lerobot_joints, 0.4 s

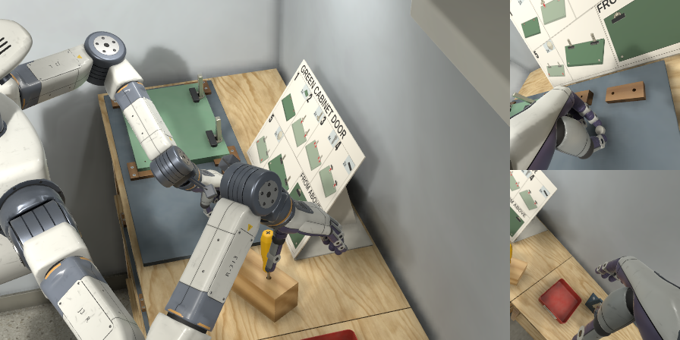R joints 10 83 27 115 84 -92 22, 435 -448 346, 0 0 -100, 100 0 0, 96, tips 15 -12 123, 21 106 124, 4 106 125, -13 107 122, -28 104 102. L joints 86 20 -114 106 40 -81 116, 532 46 31, 4 1 -100, -96 -27 -5, 5, tips 15 -30 125, 16 -57 127, 6 -44 74, -10 -41 66, -22 -39 60. Torso joints 700. Base. Camera -156 -1297 1328, 40 68 -61, 86 -51 0
{"right_j1.pos": 9.8, "right_j2.pos": 82.7, "right_j3.pos": 26.8, "right_j4.pos": 115.2, "right_j5.pos": 83.9, "right_j6.pos": -92.2, "right_j7.pos": 21.7, "right_grip.pos": 100, "right_thumb_x.pos": 14.9, "right_thumb_y.pos": -12.0, "right_thumb_z.pos": 123.1, "right_index_x.pos": 21.1, "right_index_y.pos": 105.6, "right_index_z.pos": 124.2, "right_middle_x.pos": 3.9, "right_middle_y.pos": 106.3, "right_middle_z.pos": 125.3, "right_ring_x.pos": -12.6, "right_ring_y.pos": 106.7, "right_ring_z.pos": 121.6, "right_little_x.pos": -28.2, "right_little_y.pos": 104.4, "right_little_z.pos": 102.2, "left_j1.pos": 86.3, "left_j2.pos": 19.7, "left_j3.pos": -114.1, "left_j4.pos": 105.9, "left_j5.pos": 40.4, "left_j6.pos": -81.2, "left_j7.pos": 115.7, "left_grip.pos": 5, "left_thumb_x.pos": 15.1, "left_thumb_y.pos": -30.4, "left_thumb_z.pos": 124.8, "left_index_x.pos": 16.3, "left_index_y.pos": -57.1, "left_index_z.pos": 126.8, "left_middle_x.pos": 6.4, "left_middle_y.pos": -43.9, "left_middle_z.pos": 74.3, "left_ring_x.pos": -10.2, "left_ring_y.pos": -40.6, "left_ring_z.pos": 66.0, "left_little_x.pos": -21.6, "left_little_y.pos": -39.2, "left_little_z.pos": 59.7, "t1.pos": 699.6, "forward.pos": 0.0, "left.pos": 0.0, "turn_left.pos": 0.0}

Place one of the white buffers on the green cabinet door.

{"right_j1.pos": 9.8, "right_j2.pos": 82.7, "right_j3.pos": 26.8, "right_j4.pos": 115.2, "right_j5.pos": 83.9, "right_j6.pos": -92.3, "right_j7.pos": 21.8, "right_grip.pos": 100, "right_thumb_x.pos": 14.9, "right_thumb_y.pos": -12.0, "right_thumb_z.pos": 123.1, "right_index_x.pos": 21.1, "right_index_y.pos": 105.6, "right_index_z.pos": 124.3, "right_middle_x.pos": 3.9, "right_middle_y.pos": 106.3, "right_middle_z.pos": 125.3, "right_ring_x.pos": -12.6, "right_ring_y.pos": 106.7, "right_ring_z.pos": 121.6, "right_little_x.pos": -28.2, "right_little_y.pos": 104.3, "right_little_z.pos": 102.2, "left_j1.pos": 87.5, "left_j2.pos": 20.9, "left_j3.pos": -113.3, "left_j4.pos": 107.6, "left_j5.pos": 41.7, "left_j6.pos": -82.5, "left_j7.pos": 115.7, "left_grip.pos": 0, "left_thumb_x.pos": 16.2, "left_thumb_y.pos": -41.5, "left_thumb_z.pos": 122.3, "left_index_x.pos": 18.1, "left_index_y.pos": -45.9, "left_index_z.pos": 122.8, "left_middle_x.pos": 6.4, "left_middle_y.pos": -44.0, "left_middle_z.pos": 69.7, "left_ring_x.pos": -10.1, "left_ring_y.pos": -40.6, "left_ring_z.pos": 61.5, "left_little_x.pos": -20.2, "left_little_y.pos": -39.3, "left_little_z.pos": 55.6, "t1.pos": 699.6, "forward.pos": 0.0, "left.pos": -0.1, "turn_left.pos": 0.0}
